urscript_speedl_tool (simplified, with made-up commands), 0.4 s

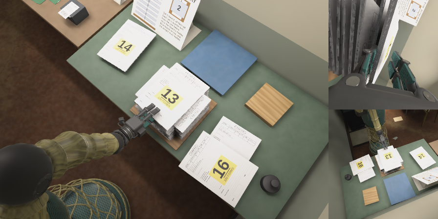R -118 979 357, 63 36 69, 24 -93 27, 39. Base. Camera 1160, -6 93 35, 100 7 0

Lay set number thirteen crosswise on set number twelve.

speedl(in_tool([0.000, -0.013, 0.010, 0.45, -0.01, 0.00]), a=5)
rq_move(147)
set_base([0.000, 0.000, 0.000])
